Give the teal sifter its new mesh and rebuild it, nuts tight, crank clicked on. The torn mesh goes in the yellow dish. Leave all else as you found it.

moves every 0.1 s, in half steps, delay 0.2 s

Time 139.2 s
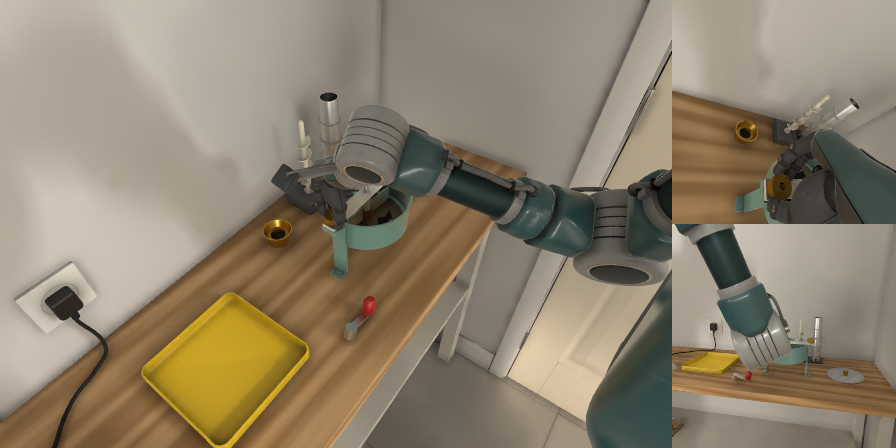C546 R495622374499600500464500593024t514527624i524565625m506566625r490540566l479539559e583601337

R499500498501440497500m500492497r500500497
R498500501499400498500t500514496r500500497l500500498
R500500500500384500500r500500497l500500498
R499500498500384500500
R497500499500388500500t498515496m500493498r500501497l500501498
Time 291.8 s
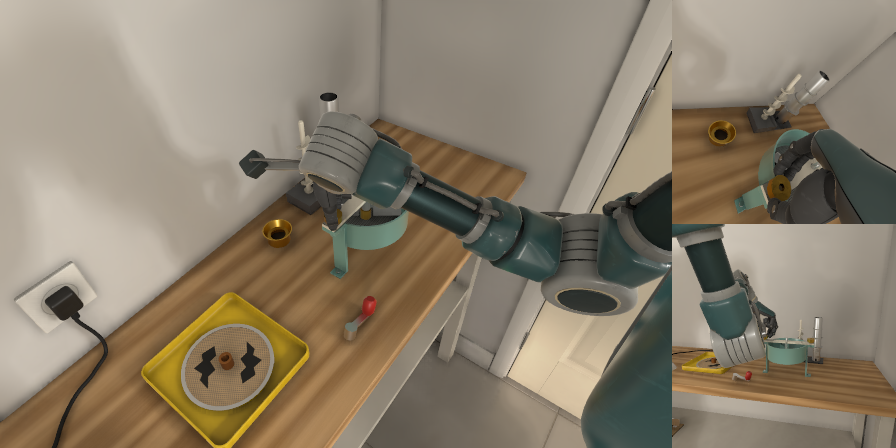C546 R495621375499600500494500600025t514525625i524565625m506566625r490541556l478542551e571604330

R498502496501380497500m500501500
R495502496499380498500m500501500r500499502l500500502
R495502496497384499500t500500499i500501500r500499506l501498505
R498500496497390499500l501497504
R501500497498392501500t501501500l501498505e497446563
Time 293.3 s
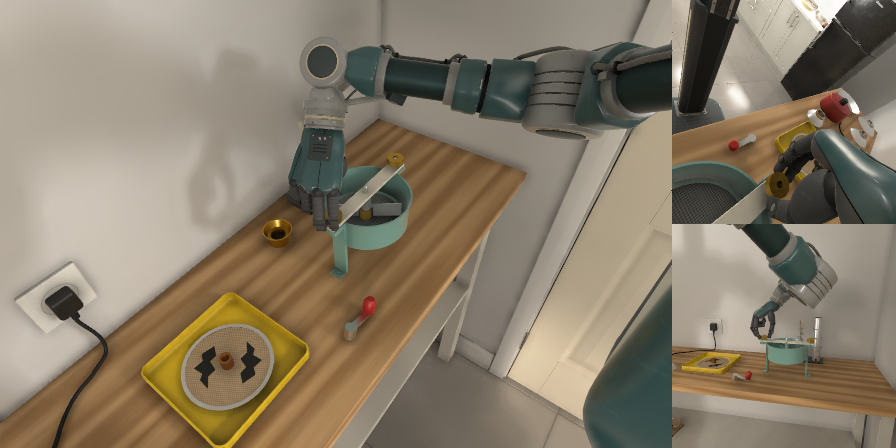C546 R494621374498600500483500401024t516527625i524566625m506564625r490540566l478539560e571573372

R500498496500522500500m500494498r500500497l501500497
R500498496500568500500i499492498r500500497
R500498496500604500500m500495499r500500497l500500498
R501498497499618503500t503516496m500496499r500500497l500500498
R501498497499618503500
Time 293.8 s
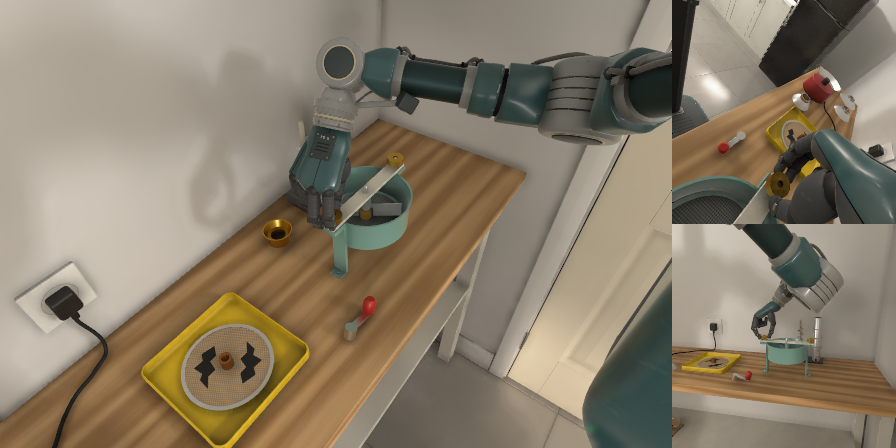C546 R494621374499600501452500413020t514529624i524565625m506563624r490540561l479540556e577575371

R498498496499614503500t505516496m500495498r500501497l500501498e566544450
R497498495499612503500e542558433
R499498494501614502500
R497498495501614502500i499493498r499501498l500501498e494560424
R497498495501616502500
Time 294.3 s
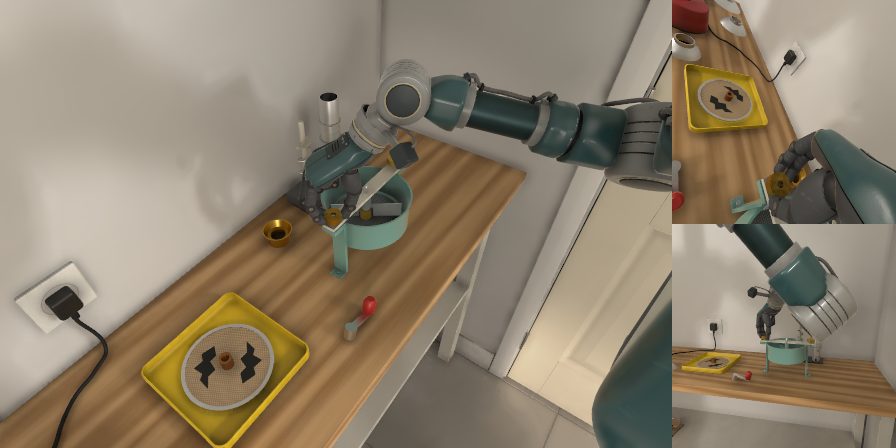C546 R495622375500600500400500502020t514529624i524565625m506563624r490541558l479540553e597585360

R497496495501618502500
R497496495503620501500t505516495r500502499
R497496495503620501500t503511498i499496499m500497499r500501500e401536427
R498496496501620502500t501503500i500499500m500499500r500499500e397514459
R498496496503590501500t500499500i500501500m500501500r500499500
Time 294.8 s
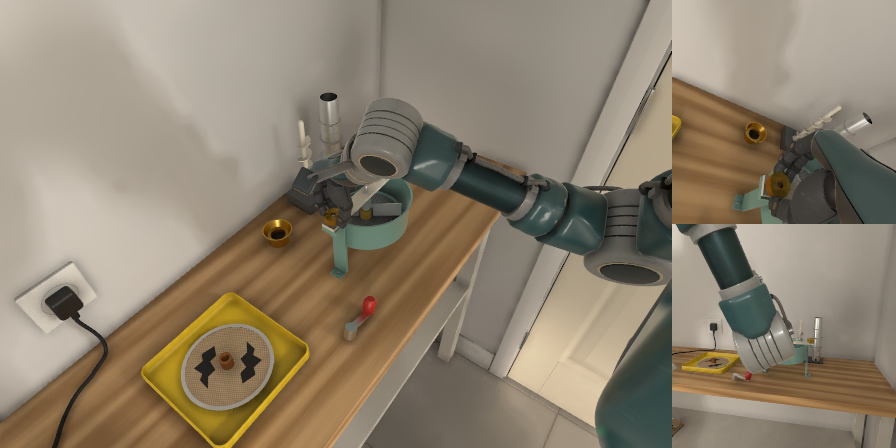C546 R496622375500600499457500590021t514529624i524565625m506563624r490542556l478541551e585601337

R496496497502502499500t501499500i500501500m500501500
R497498499501420497500t502498500i500503500m500502500
R502500499501386497500t501498500i500503500m500501499
R501500497501382497500i500502500m500502499
R498500496500382500500t500499499i500500499
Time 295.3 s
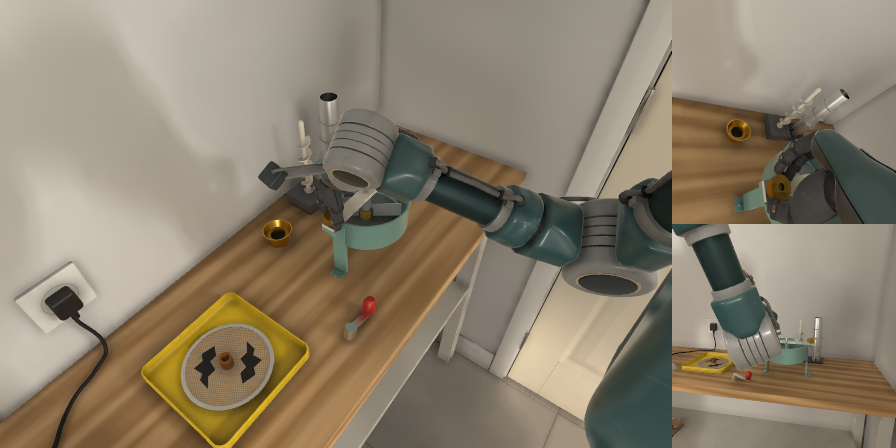C546 R495622375500600500465500594027t514525625i524568625m506566625r490542556l478541551e579602335

R496498497500382500500i500499500r500499502l500499501
R499498498500388500500i500500501m500501501r500499506l501497503
R499498498497392499500t501500500i500501501m500501501r500500505l501498505e512440570
R499500498497394499500m500501501r500500503
R497498499498392501500t501501500i500497499m500499500r500500506l500500506
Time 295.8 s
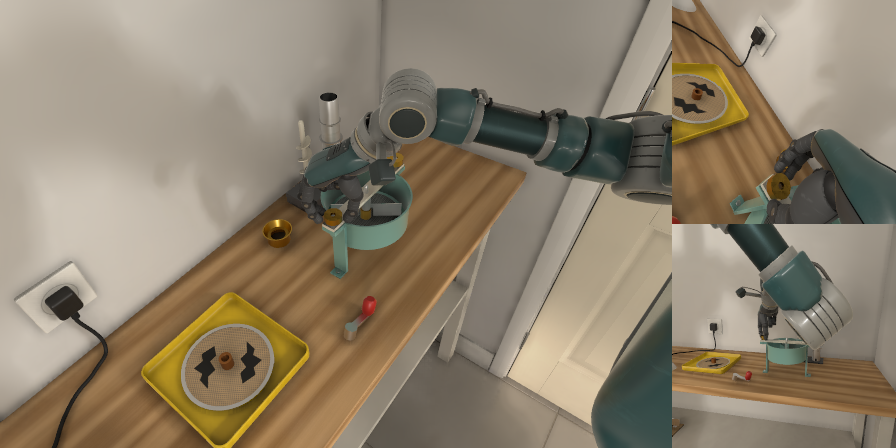C546 R495622375500600502401500512030t514524624i524569626m506568625r490540560l479539553e598588356

R497498499500388500500t500504500i500494500m500495500l500500504
R497498495500388500500t500504500
R499496494497422499500t500504500i500501500m500495500r500500501
R500496496497466499500t501504499i499498499m500500499r500500499
Rt501510497i499495498m500498498r500500497l500501498
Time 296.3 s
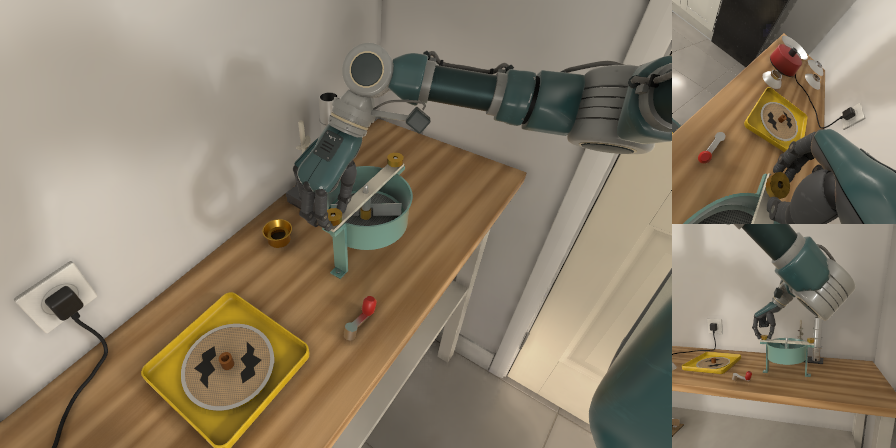C546 R494621374498600501437500423024t515526624i524565626m506564625r490540566l479539559e586577369

Rt501515496i499492498m500496498l501500497
R500498496500504500500m500495498r500500497l501501497
R500500496502540499500i499491498m500494498r500500497l501501498
R501500497500586500500t502514496r500500497l501500498e566522475
R501498497499610503500r500500497l500500498
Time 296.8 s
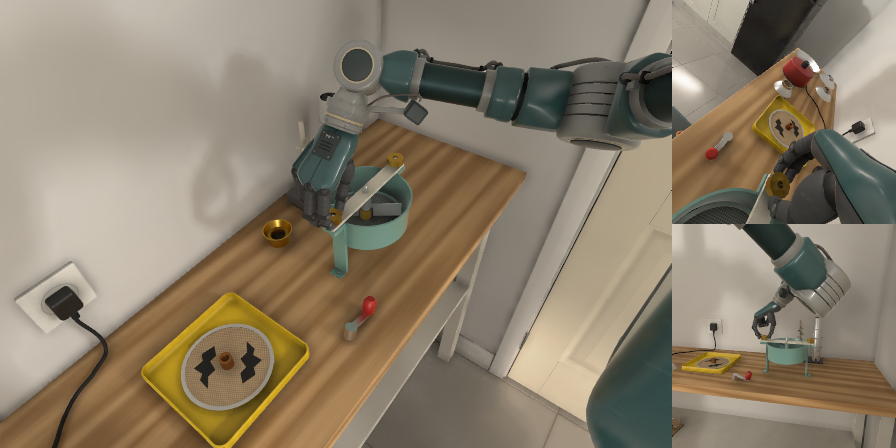C546 R494621374499600500439499421021t515528624i524565625m506563624r490540563l479540556e583576370

R501500497501614502500r500500497l500500498e556548444
R501500497501612502500e532560431
R500498496501612502500r500501497l500501498
R500498496501614502500
R500498496501618502500
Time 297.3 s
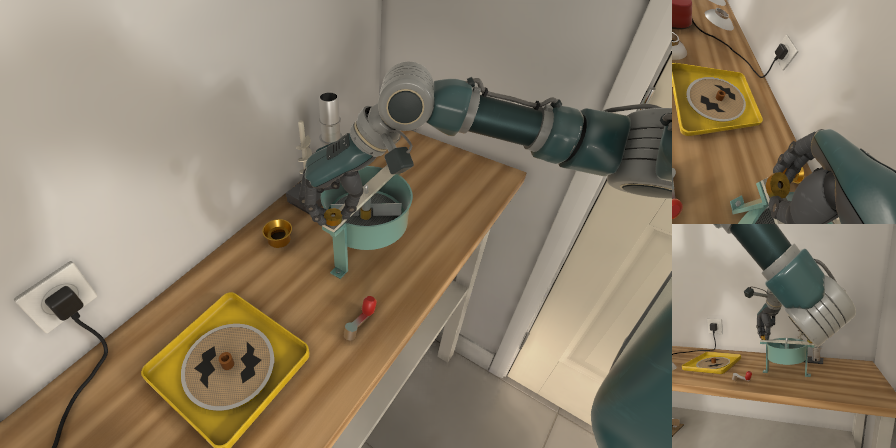C546 R495622375500600500401500511021t513528624i524565625m507563624r490540559l479540553e597587358

R500498496500620500500t505514496r499501499l500501499
R500498496500620500500
R500498496502620499500t502506499i499496499m500498499e398528438
R500496496502618499500t499500500i500501500m500501500r501499500l500499501e394508461
R498496496502558499500t499499500
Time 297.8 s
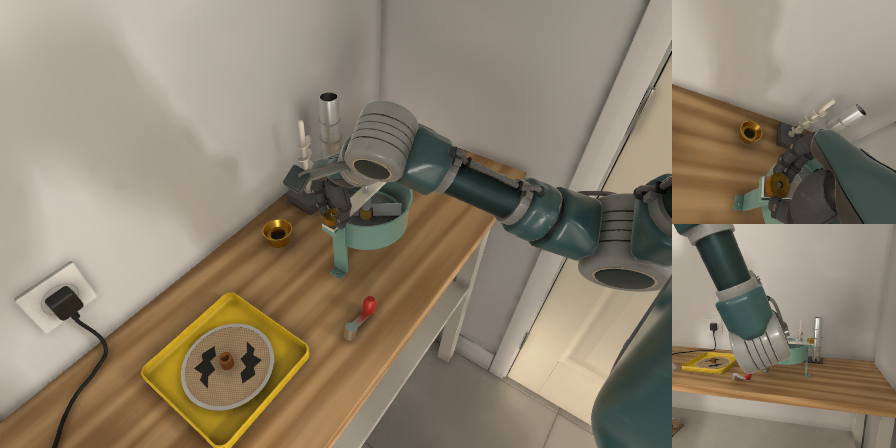C546 R496622375499600499466501594021t514528624i524565626m507563624r490542557l478542551e584602336

R499498498501462497500t500499500i500502500m500502500
R502500499501400497500t501498500i500502500m500501500e588488544
R502500499501382497500i500502500m500501500
R499500498502380499500m500501500
R496500497500382500500i500502500m500502500r500500501
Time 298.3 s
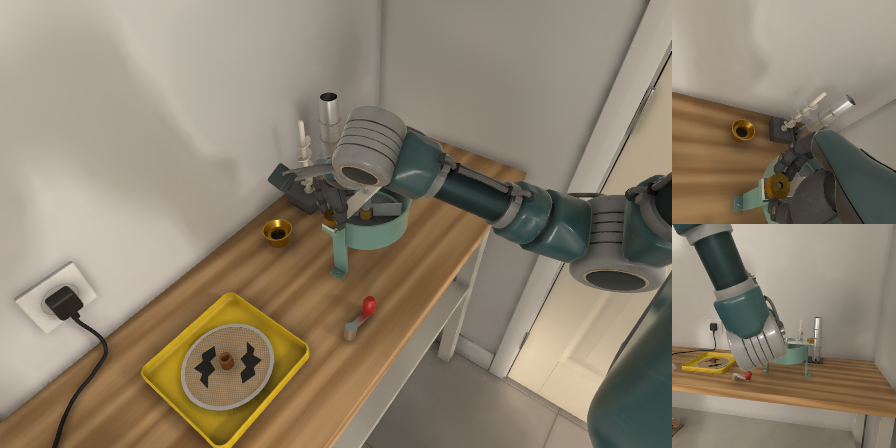C546 R495622375500600500457500590027t513525624i524567626m506566625r491541557l478541552e581602336

R495498496500384500500t501500500m500502500r500499502l500500502
R499498498500388500500r499501505l501498503
R500498500497392499500r499500504l501498503e502442569
R499498498497394499500m500501500r500500504l501499503
R498498496500392500500t501503501i500495500m500497501r500499505l500500504
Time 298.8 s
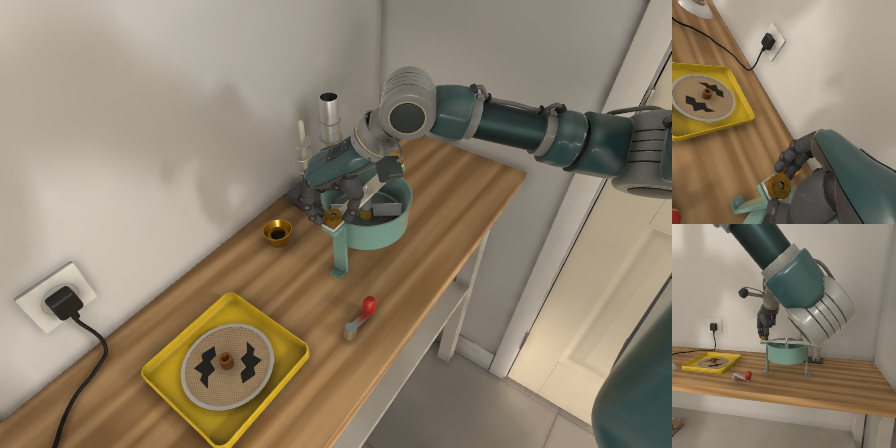C546 R495622375500600501400500504029t514525624i524570626m506568625r490541560l479539555e598587358

R498498496500386500500t501504501i500494500m500496501
R498498496498396501500t501505500i500494499m500496500
R498496496498440501500t500503499i499498499m500499499
R500496496499480498500t500509497i499496498m500498498r500500499l500500499
Rt501515496i499493498m500495498r500500497l501500497
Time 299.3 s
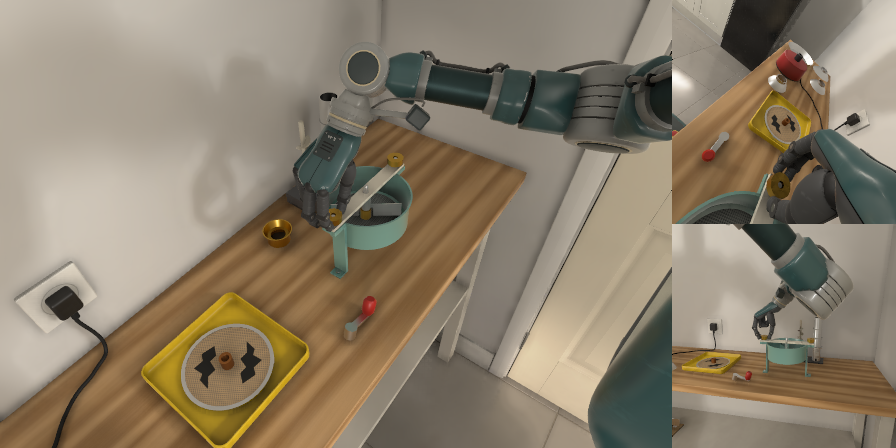C546 R494621374498600501440499420024t515527625i524566626m506565625r490540566l478539559e585577369

R500496496500500500500t501516495i499492498
R500498496500514500500t501513496i499493498r500500497l501501497
R501498497500560500500t501515496i499492498m499495498r500500497l501501498
R501498497500600500500t502514496i499493498l500501498e573522471
R501498497501612502500t502510498i499495499m500498499r500500497l500500498e567540451
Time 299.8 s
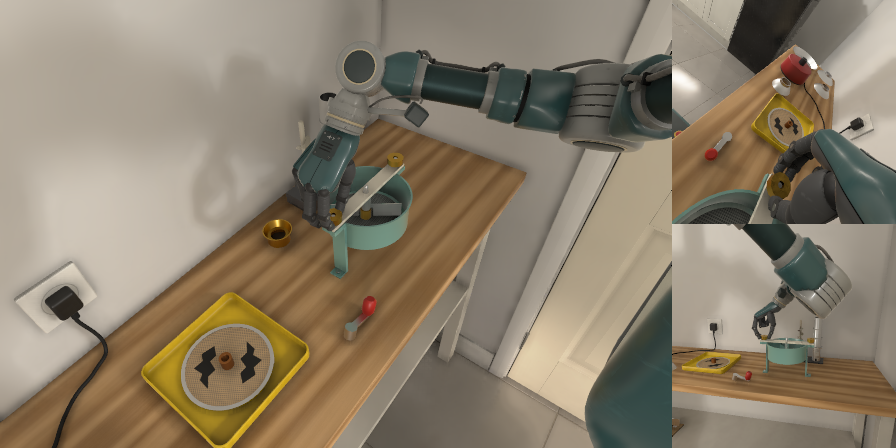C546 R494621374499600500434500424021t514528624i524565625m507564624r490540562l479540556e583577370

R501498497501612502500t504511498i499494499m500496499l500500498e546552438
R501498497501612502500t504513496i499493498m500495498r500501497l500501498
R498498496501612502500t504514496i498492498m500494498l500501498e501558428
R498496496501614502500r500501498
R500496496501618502500t504516496i498491498m500493498r500501499l500501499
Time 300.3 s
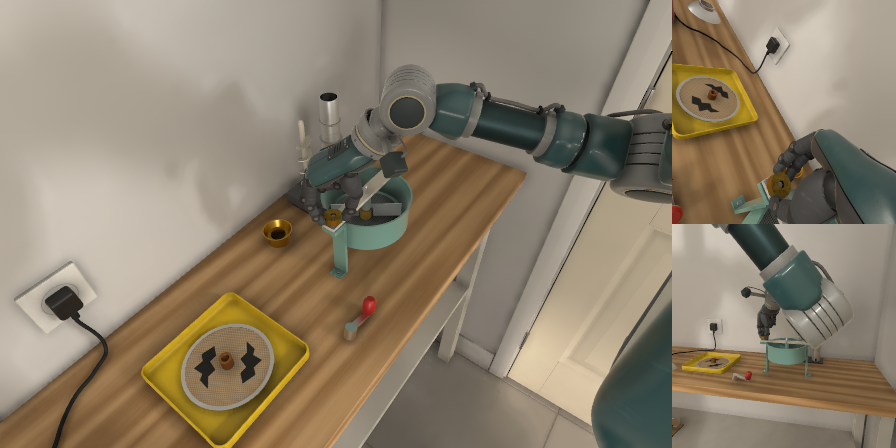C546 R495622375500600500402500519021t514529624i524566625m506564625r490540558l479541552e598587357

R501496497503620501500
R501496497502620499500t503512497i499493498m500495498
R501496497501620497500t500504499i500498499m500499499e395518455
R501496497502604499500t499500500i500501500m500501500r500499500l500499500e408502480
R501496497502520499500t499499500i500501500m500501500
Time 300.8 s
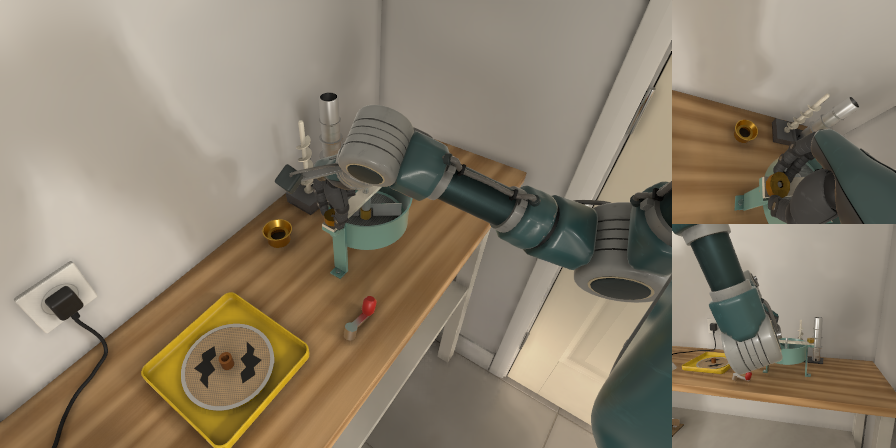C546 R496622374499600499474501597021t514529624i524566626m506564625r490541557l478542551e582603333

R499496498501432497500t501499499i500503500m500503500e557494527
R502500499500390496500t501498500i500503500m500503500
R501500497501382497500
R496500497501382497500t500499500m500501500
R496500497499382498500r500500503l501499503
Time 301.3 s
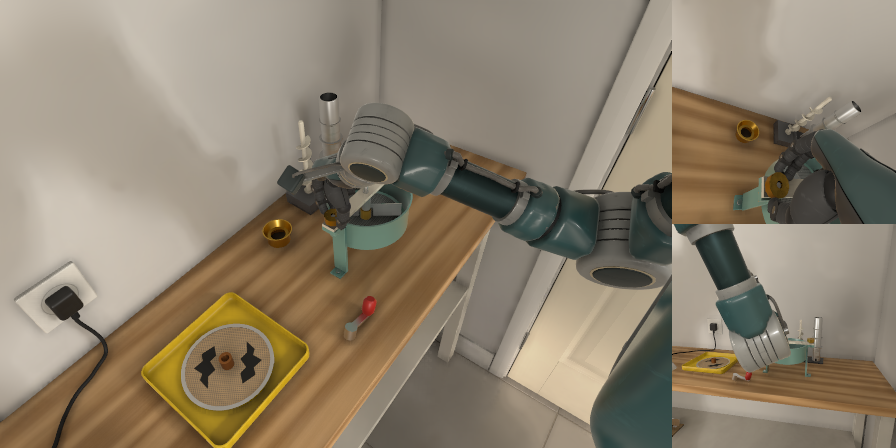C546 R496622375500600500450500586028t514525624i524569626m506568625r491540557l478541551e583602337

R496500497500384500500t501500500m500501500r500499504
R499500498498388501500r500500507l501498504
R499500498498390501500l500499505e493444565
R498498501500392500500
R499498498499390498500r499500502
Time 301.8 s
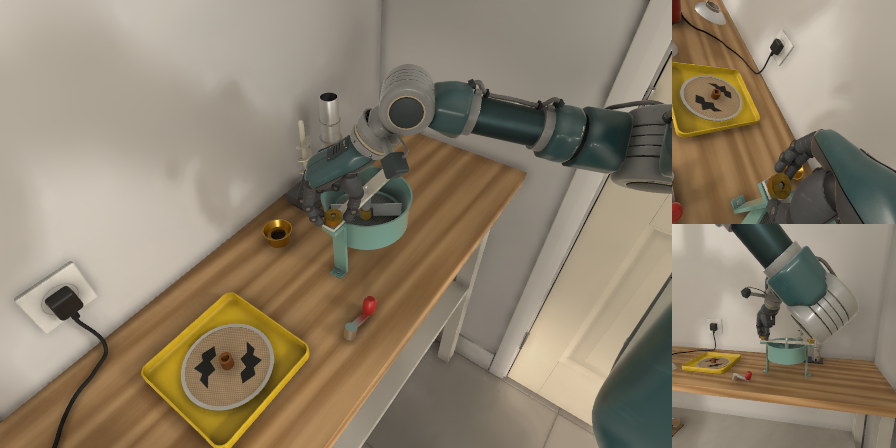C546 R495622374500600501400500496030t514525624i524569626m506569625r491540563l479539555e598586359

R498498496499384498500l500500502
R499498494499380498500r500500501
R499496494499380498500t501501500i500498500r500500501
R501496493499380498500t501505500i500494500m500496500
R502496495499382498500
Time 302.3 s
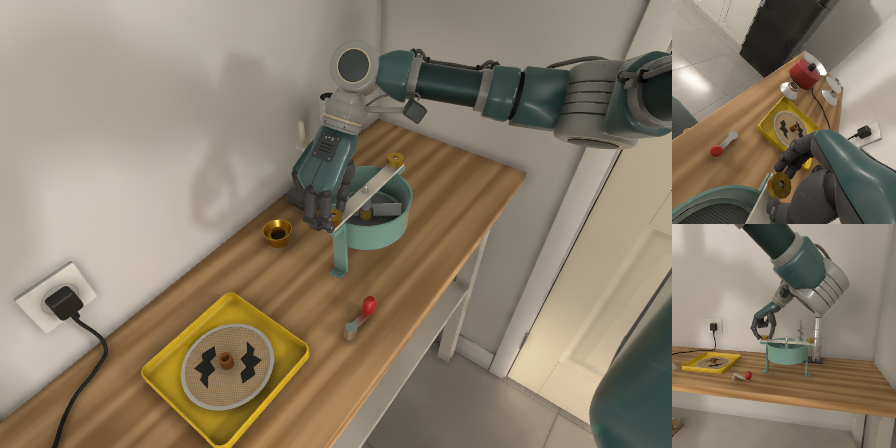C546 R494621374499600501456501410030t514525624i524569626m506569625r490540566l478539559e581576370

R502496495499416498500t499500500i500495500m500496500
R500496496499464498500t499502499i500498499m500501500
Rt500509498i499495498m500498499r500500499l501500499
Rt501516496i499493498m500496498r500500497l501500497
Rt502519495i499492498m500493498
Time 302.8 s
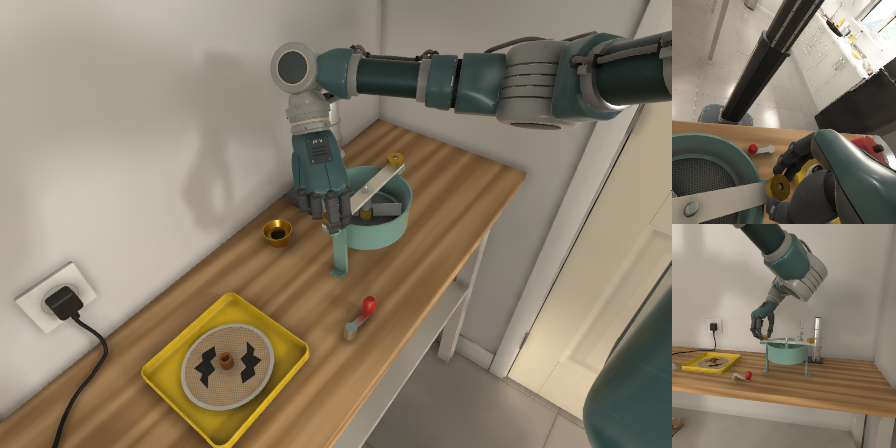C546 R494621373498600500525500403025t515525625i524564626m506566625r490540566l478539560e562570372

R498498496500532500500t503523493i498489497m499491497r500500497l501500497
R498498496500578500500r500500497l501501497e560518503
R500500496501606502500t503523493i497487496m500491497
R499500498501612502500r500500497l500500498
R499500498499612503500i498487496r500501497l500500498
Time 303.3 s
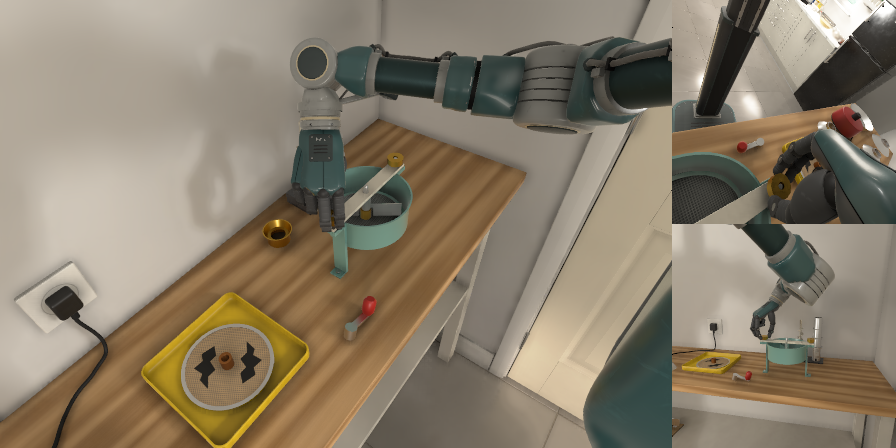C546 R494621374499600500487500401021t515528624i524564626m505564624r490540561l479539555e568571372

R500500500499612503500
R500500500499612503500
R500500500501608502500t505523492m499491496r500501498l500501499e566528461
R500500500501606502500e541546445
R499500498501606502500t506516495i498490497m499494497l500501499
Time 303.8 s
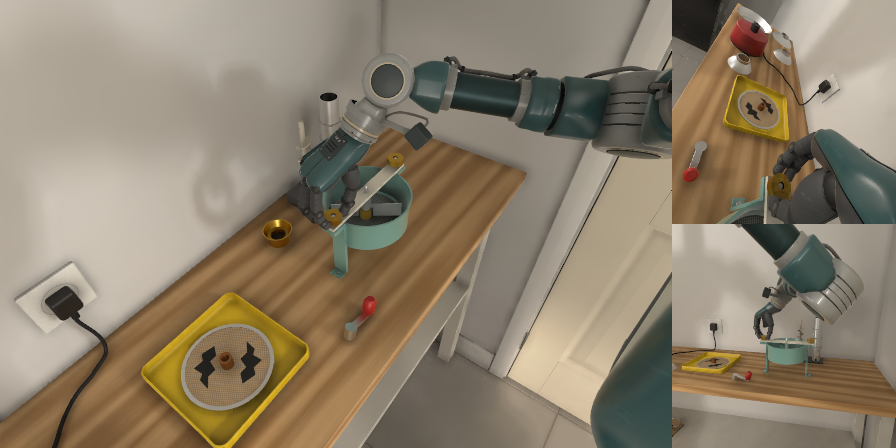C546 R494621374500600500407500463021t513529624i525564626m507564625r490541558l479540553e593578367

R501498497501584502500i497489497m500494498r499501499l500501499
R499498498501542502500t510519494i497488496m500492497
Rt512521494i497487496m500490496r500501499l500501499
Rt514523493m499490496r500501499
hold
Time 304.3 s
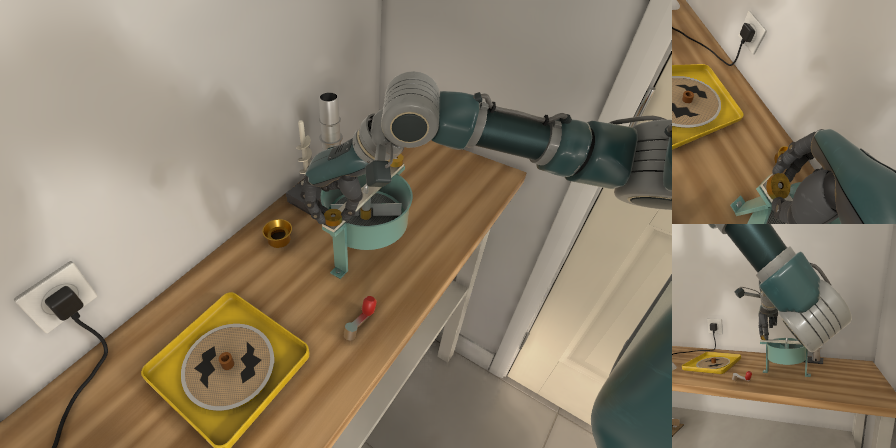C546 R495622375499600500404499530020t509529624i524563625m507565625r490542556l478541551e599589355

R501498497500496500500t507512497i498493498m499495498
R501498497500484500500t499500500i499500500m501500500r500499500
R501498497502482499500t499499500i500501500m501501500
R501496497t499498500i500501500m501502500
R501486497499506498500t500498500i500501500m500503500
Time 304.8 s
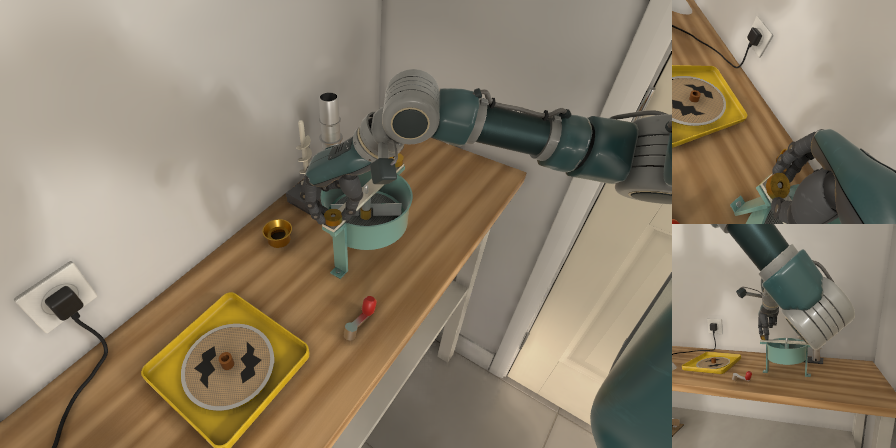C546 R495621375499600500402499522022t510528624i525565626m506565625r490542556l478542551e599588356

R501470497500518500500t500497500i500502500m500503500
R503460480496520502500t500497500i500503499m500503500
R509456452493512504500t502498500i499504499m500501500r500499502l500499502
R513464430489506506500t504499500r500499506l500499503
R517482412489504508500t504499500i499501500r500499505l501498506
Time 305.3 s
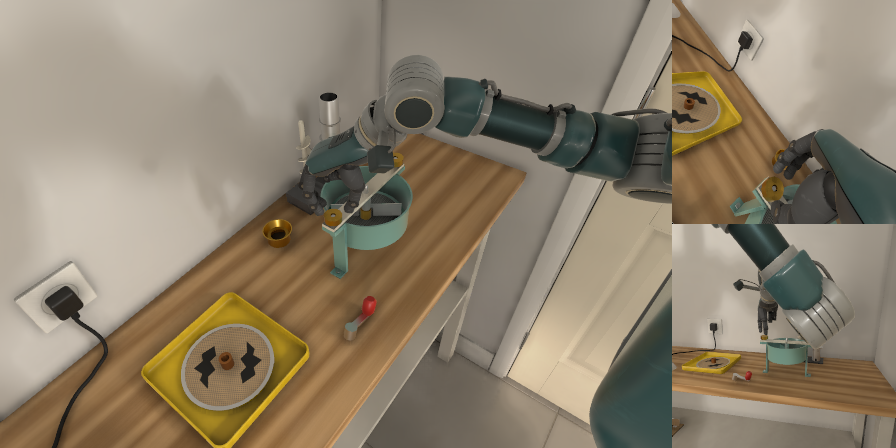C546 R495615372498600499405499531029t509525624i525568625m507569625r490542556l478542551e599587357

R519508407489504508500t503500500m500501500l500499504
R517536412488504506500t502500500r500500502l500500502
R512562428488504506500r500500502l500500502
R508582451489504508500r500500502
R507592469489504508500r500500502
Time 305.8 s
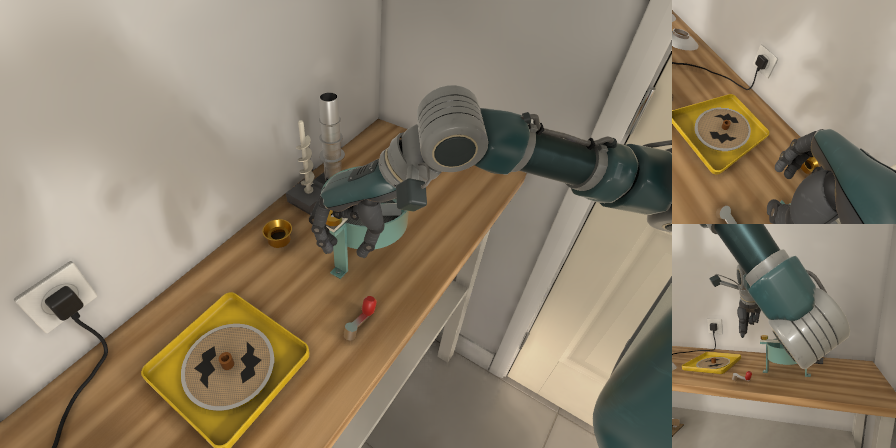C546 R500617350491599488406496535031t514524624i524570625m507570625r490540562l478540556e606592347

R505598479489504508500r500500502l501500501
R502592487490504507500r500500502l501500501
R503578492492504506500r500500502
R503552496496504505500l500499501
R501522497
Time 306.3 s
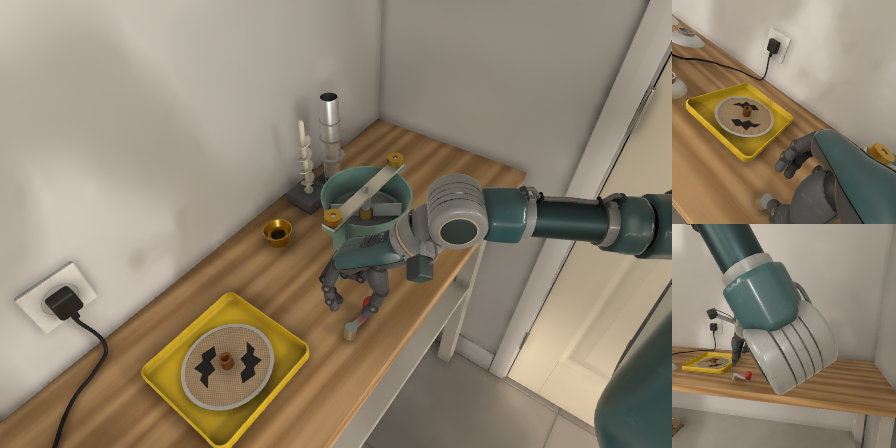C546 R501641343484596479408493539032t514524624i524570625m507570625r490540565l479540559e613596335

hold
R501498497500500500500
hold
hold
R498512501t501500500
R496526502498500501500t501505500i500498500m499498500r500500499
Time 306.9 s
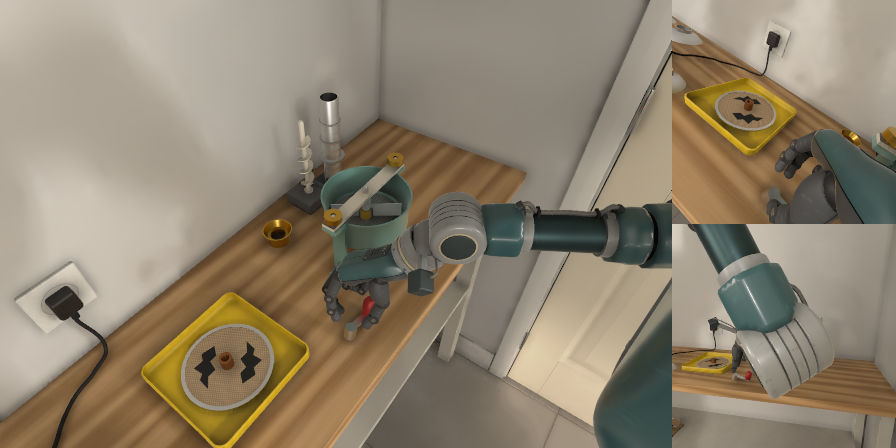C546 R501646343482596477409492541032t514524624i524570625m507570625r490540566l478539559e614596333

R496536500t501501500r499500500
R499542498t500506500i500493500m500493500r499500500
R498528496t500510500i500489500m500489500r500500501
R499510498t500505499i500498499m500499499r501500500
R501502497t501512497i499495498m500496498r500500497l501501498
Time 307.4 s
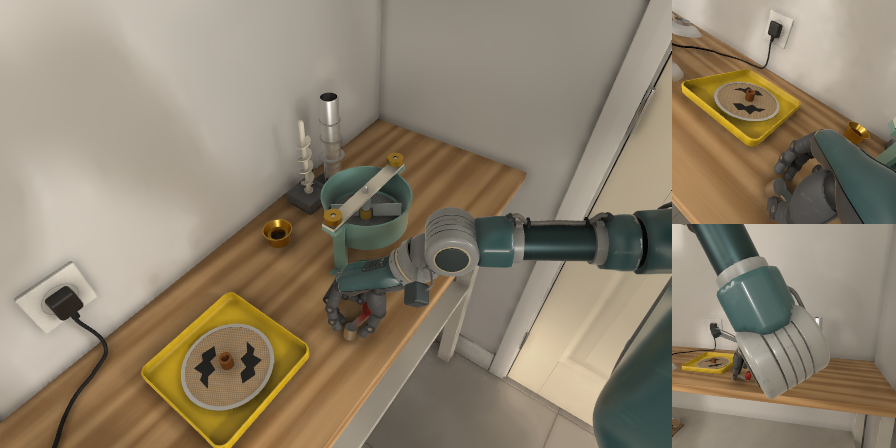C546 R500655344481595476409492541022t515528624i524565625m506565625r489540566l478539559e612597333

R501504497t502518494i498492497m500493497r500500497
Rr500500497l501501497
Rt501514495i499491497m499492497r500500497
Rt501515495i499491497m499492497l500500498
Rr500500497l500500498
